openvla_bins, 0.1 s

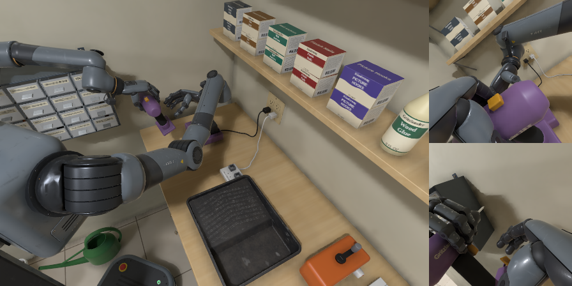R -180 -149 957, -75 66 -1, -53 -60 59, 72, tips 17 1 124, 27 90 125, 6 90 124, -16 90 121. L -253 -156 905, 27 53 80, -79 60 -12, 36, tips 17 -15 123, 25 -67 125, 6 -68 124, -15 -72 121. Camera 1712, 1 -70 -71

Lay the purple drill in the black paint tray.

128 128 128 128 128 128 176 128 131 128 128 126 128 128 127 128 128 128 128 128 128 128 128 128 128 57 128 128 128 128 128 128 128 128 128 128 128 128
